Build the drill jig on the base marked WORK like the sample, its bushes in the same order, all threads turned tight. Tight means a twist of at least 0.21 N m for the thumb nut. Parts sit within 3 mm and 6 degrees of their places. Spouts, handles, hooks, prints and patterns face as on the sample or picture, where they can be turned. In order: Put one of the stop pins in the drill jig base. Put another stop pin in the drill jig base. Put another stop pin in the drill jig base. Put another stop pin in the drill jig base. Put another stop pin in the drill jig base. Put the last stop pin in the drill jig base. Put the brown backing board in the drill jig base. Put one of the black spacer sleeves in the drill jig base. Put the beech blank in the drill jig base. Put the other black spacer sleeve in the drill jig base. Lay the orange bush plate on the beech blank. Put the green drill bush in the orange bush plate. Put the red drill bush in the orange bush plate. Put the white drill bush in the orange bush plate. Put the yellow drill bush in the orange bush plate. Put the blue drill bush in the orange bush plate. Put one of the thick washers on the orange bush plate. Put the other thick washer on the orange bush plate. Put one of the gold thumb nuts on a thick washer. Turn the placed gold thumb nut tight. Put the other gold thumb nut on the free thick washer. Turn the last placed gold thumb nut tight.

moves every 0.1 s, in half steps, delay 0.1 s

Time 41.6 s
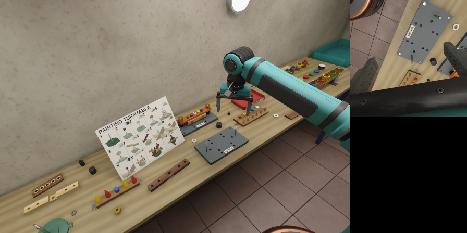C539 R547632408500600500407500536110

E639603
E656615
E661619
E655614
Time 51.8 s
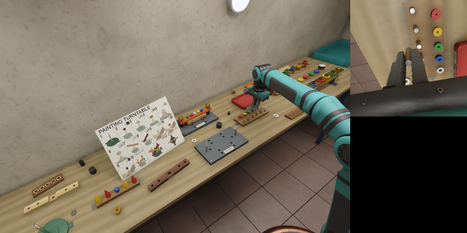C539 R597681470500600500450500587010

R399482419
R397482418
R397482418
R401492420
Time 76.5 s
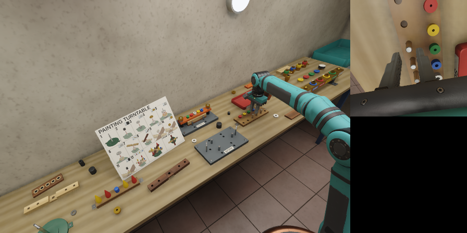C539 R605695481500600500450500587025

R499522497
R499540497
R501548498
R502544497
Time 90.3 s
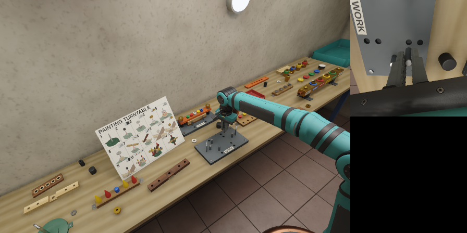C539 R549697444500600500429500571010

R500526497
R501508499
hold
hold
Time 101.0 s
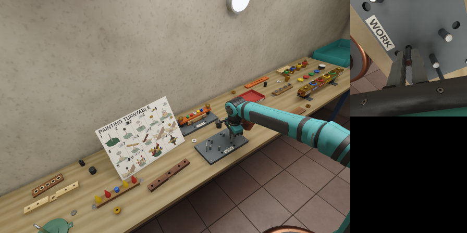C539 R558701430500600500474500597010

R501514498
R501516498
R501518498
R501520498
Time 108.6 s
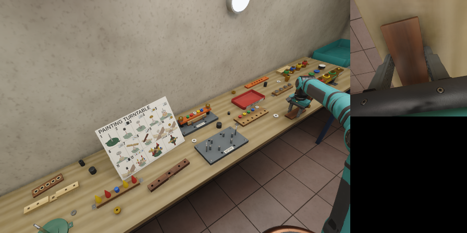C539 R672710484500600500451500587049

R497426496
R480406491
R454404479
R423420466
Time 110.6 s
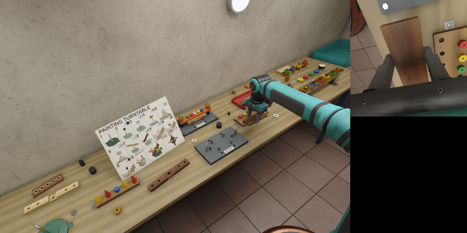C539 R586684448500600500450500587049

R380486448
R380488448
R379490449
R379496449
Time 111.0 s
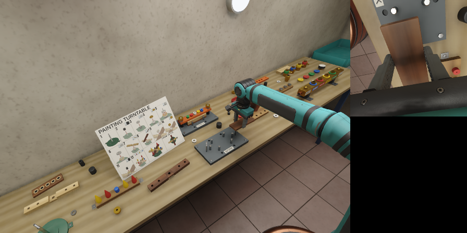C539 R564682439500600501450500587049

R381506450
R389524453
R405544457
R435558469
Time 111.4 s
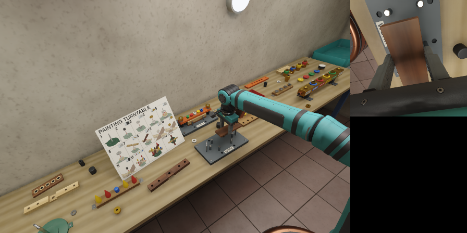C539 R544686431500600500450500587049

R463562484
R485550494
R498534496
R499516497
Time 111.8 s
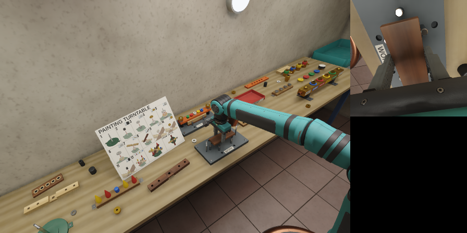C539 R539696429500600500450500587049

hold
hold
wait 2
R501502498
R501508498
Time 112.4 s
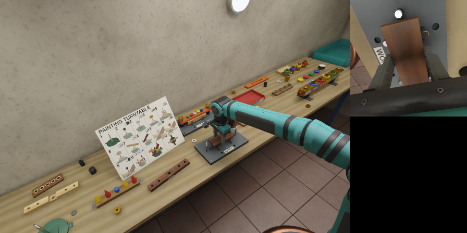C539 R539697429500600500450500587049

R501518498
R501524498
R501532498
R502536497
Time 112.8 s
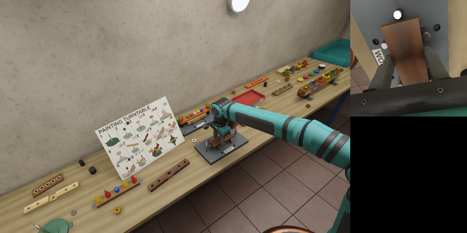C539 R539701429500600500450500587049

R502532497
R501522498
R501510498
hold
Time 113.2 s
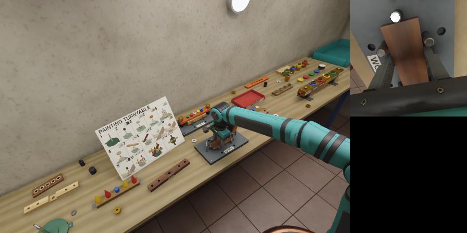C539 R539706429500600500450500587049

hold
hold
R501500498500498500511
hold
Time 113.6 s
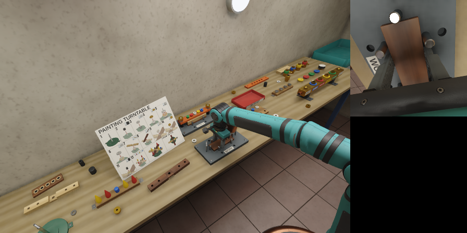C539 R539707429500600500450500587051

hold
hold
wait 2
R500494496
R500486496
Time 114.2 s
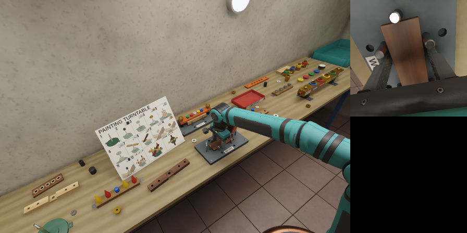C539 R539707429500600500450500586060

R502474497
R502450497
R505430491
R518416469
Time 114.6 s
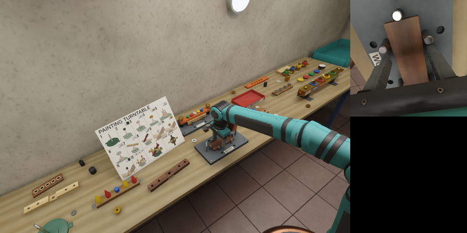C539 R540698428500600500450500586060

R533416443
R548430417
R555444402
R560462394
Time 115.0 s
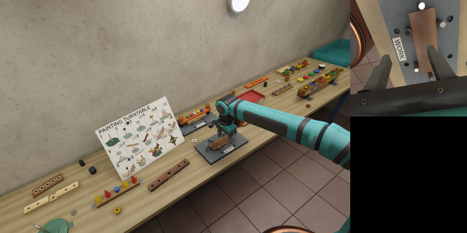C539 R547687416500600501450500586060

R562470390
R565478389
R565484389
R562492395
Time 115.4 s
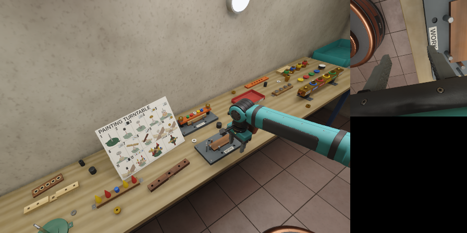C539 R558683397500600501450499586060

R555500402
R545514420
R534524439
R522528462
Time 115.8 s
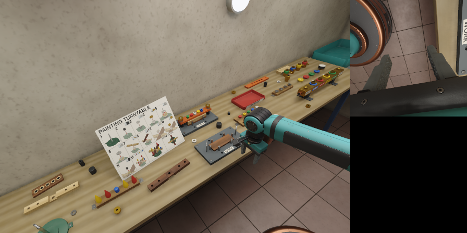C539 R567686382500600501450499586060

R511524481
hold
hold
hold
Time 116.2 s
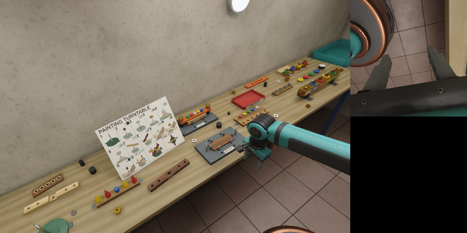C539 R567689380500600500450500586060

hold
B500502500
B499509500
B498520500
R497500498 B497531500
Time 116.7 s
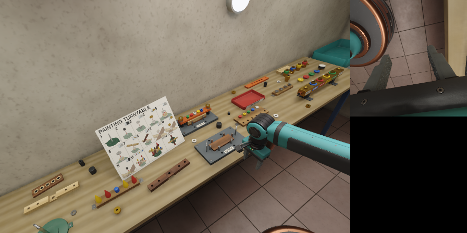C539 R565688381500600500450500586060

B496542500
B495550499
B494558499
B493564499
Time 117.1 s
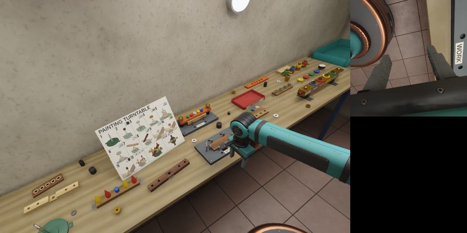C539 R546689386500600500450500586060

B492569500
B492572500
B492574499
B493573499
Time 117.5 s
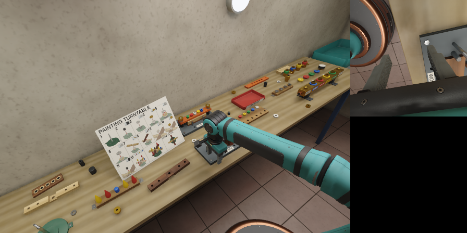C539 R519689394500600500450500586060

B493571499
B493567500
B494561500
B494554500
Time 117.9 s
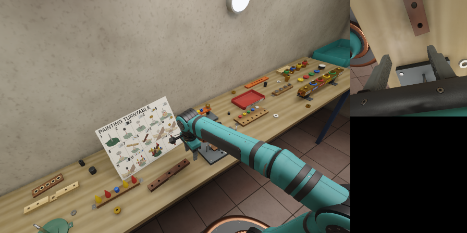C539 R490689402500600500450500587060

B495546499
B496537499
B498526500
B499514500
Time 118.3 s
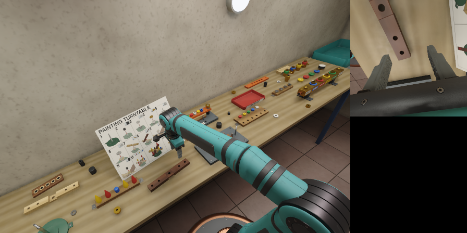C539 R477689406500600500450500587060

hold
hold
hold
hold
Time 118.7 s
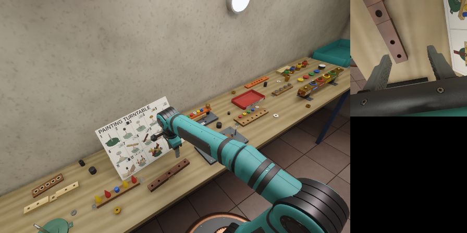C539 R477689406500600500450500587060

R499486497
R495470497
R477446491
R452430486
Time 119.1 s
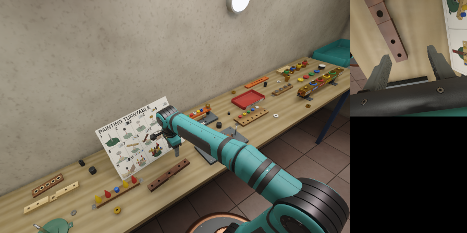C539 R475685406500600500450500587060

R420426479
R393436473
R376454470
R368466468
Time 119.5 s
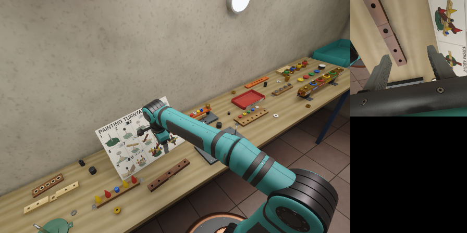C539 R459673402501600501450500587060

R367474467
R365478466
R365480466
R364480468
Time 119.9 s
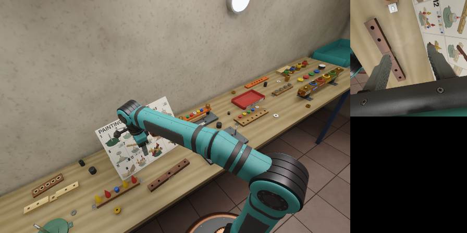C539 R435669396501600501450500587060

R365480466
R365482466
R365482466
R365480466
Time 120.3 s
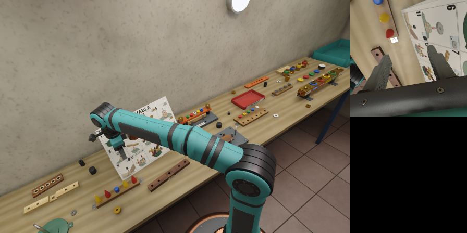C539 R411666391501600501450500587060

R367480467
R367480467
R367480467
R365480466
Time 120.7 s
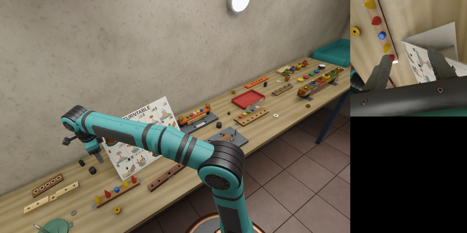C539 R384662385501600501450500587060

R367480467
R367482467
R368482465
R367484467
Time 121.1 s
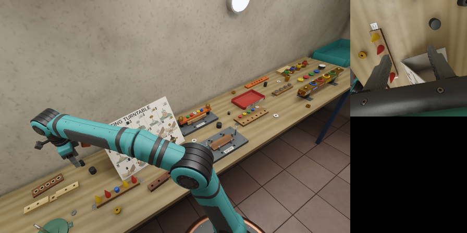C539 R363659380501600501450500587060

R369490466
R376498470
R395512474
R419524481
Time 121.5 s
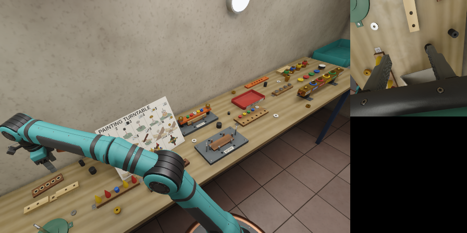C539 R341659375501600501450500587060

R452530486
R476526493
R495514497
hold
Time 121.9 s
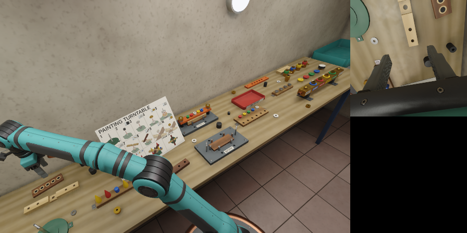C539 R334664373500600500450500587060

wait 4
R502498501
R502500501
hold
hold
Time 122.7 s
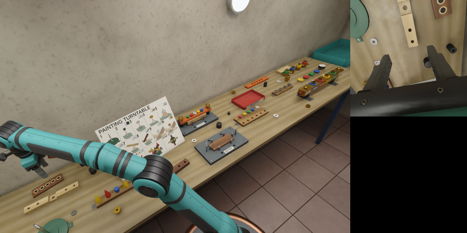C539 R334664374500600500450500587060

hold
B499501500
B492506500
B480514500
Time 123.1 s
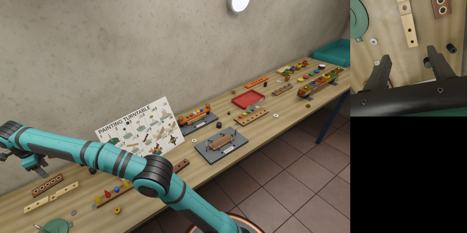C539 R334664373500600500450500587060

B468523500
B464526500
B469523500
B482513500
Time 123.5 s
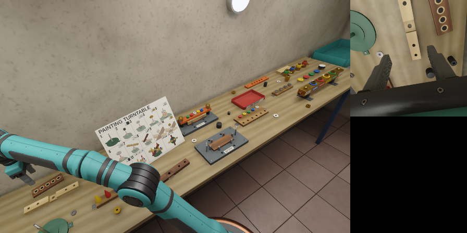C539 R319665364501600500450500587060

hold
R508494502
hold
hold
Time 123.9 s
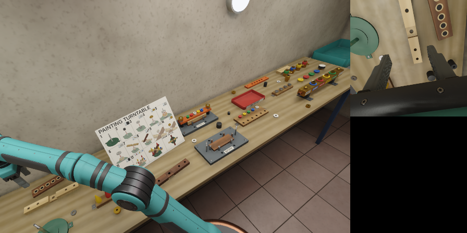C539 R319664364500600500450500587060

hold
hold
hold
R501486498500500500482
R503474502
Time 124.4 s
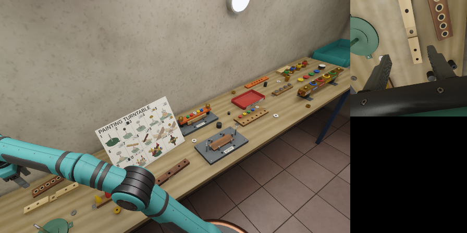C539 R319664364500600500450500587050

R511460520
R522460545
R536480578
R544510599
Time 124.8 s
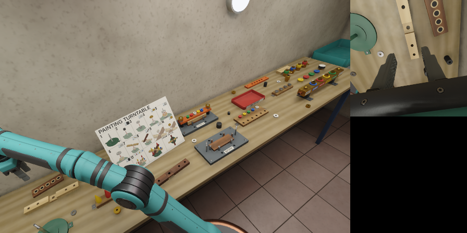C539 R322658370500600500450500587042

R549536611
R549548611
R548552609
R549556607
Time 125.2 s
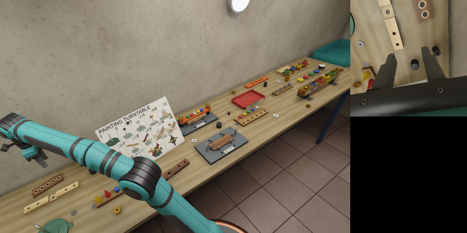C539 R330666390500600500450500587042

R547562603
R543572597
R537582584
R532588569502500501500
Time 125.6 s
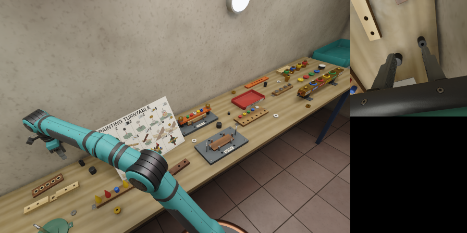C539 R338679408500600500450500587042

R522584545
R512574523
R505554507
R502536501
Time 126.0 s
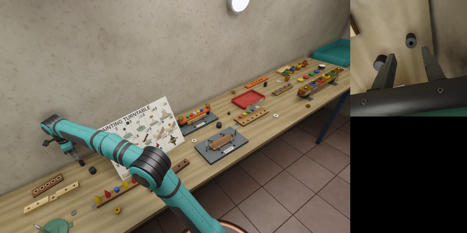C539 R340693414500600500450500587042

hold
hold
hold
hold
hold
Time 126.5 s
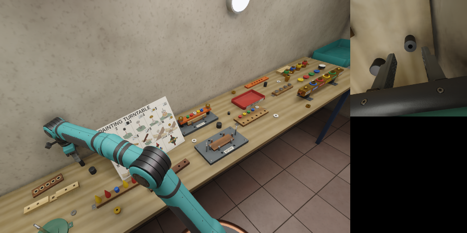C539 R340695415500600500450500587042

R500498496
hold
R500496496
hold
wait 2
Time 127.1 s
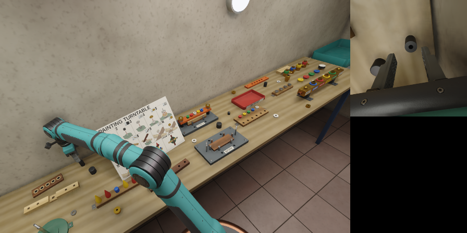C539 R340695414500600500450500587042

R501506498
R501516498
R501536498
R503552499
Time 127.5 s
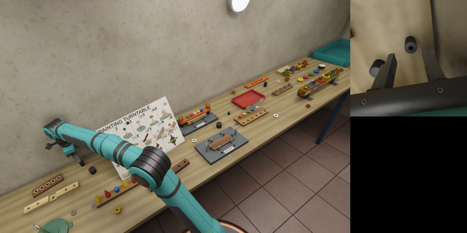C539 R340698414500600500450500587042

R503558499
R501552498
R502538497
R502524497
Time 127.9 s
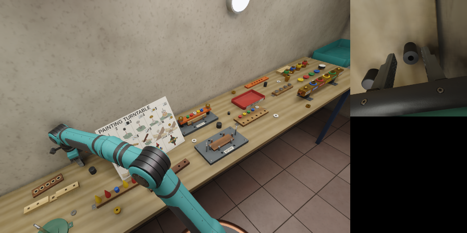C539 R340708415500600500450500587042

R502512497
hold
hold
R501496498
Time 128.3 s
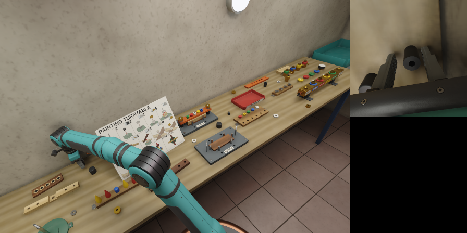C539 R340710415500600500450500587042

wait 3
R501498498500500500460
R501498498500500500460
R501496498500500500466
hold
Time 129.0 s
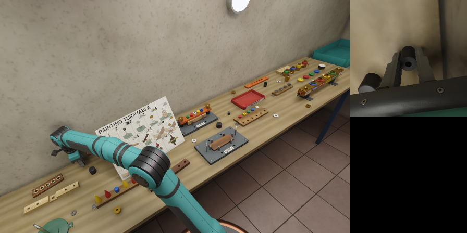C539 R340710415500600500450500587023

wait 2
R499492497
R500480496
R502458497
R502430497
R510410483
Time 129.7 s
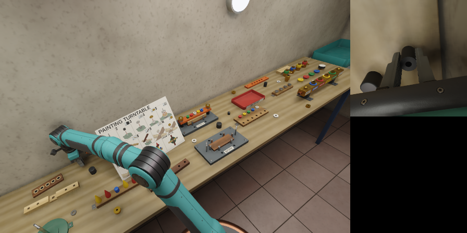C539 R340706414500600500450500587023

R526400455
R547412419
R563434391
R573460373
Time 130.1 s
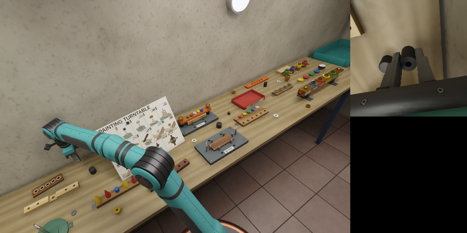C539 R345690406500600500450499587023

R577476367
R578484365
R580486366
R583486368
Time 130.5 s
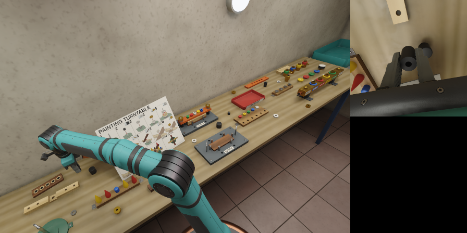C539 R359686383500600501450499587023

R592486373
R604484384
R615486400
R629484424
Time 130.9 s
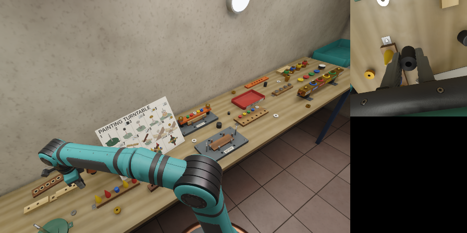C539 R375684361500600501450499587023

R642486450
R649486482
R652486509
R648486535
